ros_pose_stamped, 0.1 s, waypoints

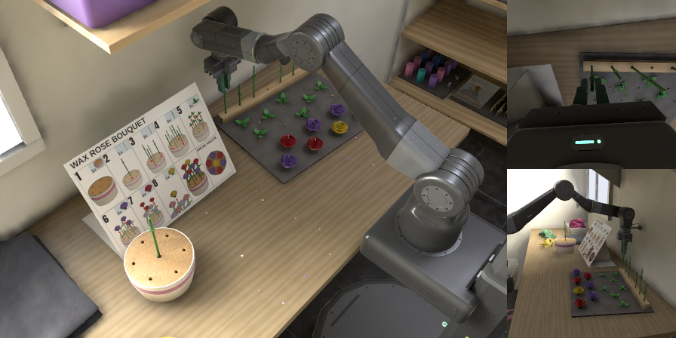R 788 5 969, 0 0 -100, 0 -100 0, 14. Base. Camera -121 824 1988, 45 -47 -76, -72 -69 0
pose: {position: {x: 0.7875, y: 0.0054, z: 0.9690}, orientation: {x: -1.000, y: 0.000, z: -0.001, w: 0.000}}
gripper: {position: 0.0137}
base: {forward: 0.0000, left: 0.0000, turn_left: 0.000}

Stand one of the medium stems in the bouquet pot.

pose: {position: {x: 0.7881, y: 0.0051, z: 0.9699}, orientation: {x: -1.000, y: 0.000, z: 0.000, w: 0.000}}
gripper: {position: 0.0001}
base: {forward: 0.0005, left: -0.0004, turn_left: 0.001}
